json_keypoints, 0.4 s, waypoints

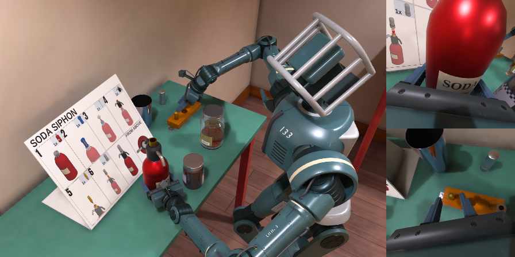R 436 -411 933, 57 -10 -82, -16 -99 1, 42. L 531 -41 880, 45 -88 -17, -89 -46 0, 93. Base. Camera 425 846 1914, -3 -75 -66, -100 4 0
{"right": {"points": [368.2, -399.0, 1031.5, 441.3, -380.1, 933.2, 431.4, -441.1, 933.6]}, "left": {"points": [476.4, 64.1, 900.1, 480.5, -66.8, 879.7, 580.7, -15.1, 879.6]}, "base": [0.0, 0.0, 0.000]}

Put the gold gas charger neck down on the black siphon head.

{"right": {"points": [383.1, -401.0, 983.7, 456.1, -382.0, 885.4, 446.2, -443.0, 885.7]}, "left": {"points": [476.5, 63.9, 900.0, 487.9, -63.1, 879.4, 573.3, -19.2, 879.3]}, "base": [-0.1, 0.0, 0.000]}
